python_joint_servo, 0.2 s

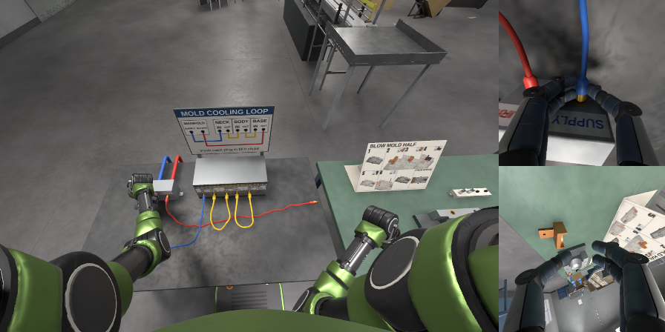R joints 48 -15 119 -37 -93 -41, 277 -565 210, 34 -58 -74, 94 11 34, 30, tips 0 -24 145, 12 23 147, -12 23 147. L joints 26 19 61 -35 -63 -103, 537 496 62, 8 -5 -100, 1 100 -5, 11, tips 0 14 144, 12 -14 146, -12 -14 146. Torso joints 823. Base. Camera 101 -3 977, 57 -3 -82, -6 -100 0
right.servo_j([0.834, -0.261, 2.081, -0.644, -1.621, -0.708])
right.gripper.move(0.030)
right.move_thumb(0.000, -0.024, 0.145)
right.move_index(0.012, 0.023, 0.147)
right.move_middle(-0.012, 0.023, 0.147)
left.servo_j([0.457, 0.335, 1.067, -0.610, -1.104, -1.805])
left.gripper.move(0.011)
left.move_thumb(0.000, 0.014, 0.144)
left.move_index(0.012, -0.014, 0.146)
left.move_middle(-0.012, -0.014, 0.146)
torso.move(0.823)
base.move(0.000, 0.000, 0.000)

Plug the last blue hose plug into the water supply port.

right.servo_j([0.829, -0.258, 2.077, -0.646, -1.624, -0.704])
left.servo_j([0.446, 0.375, 1.009, -0.618, -1.086, -1.779])
left.gripper.move(0.000)
left.move_thumb(0.000, -0.014, 0.129)
left.move_index(0.012, 0.012, 0.132)
left.move_middle(-0.012, 0.012, 0.132)
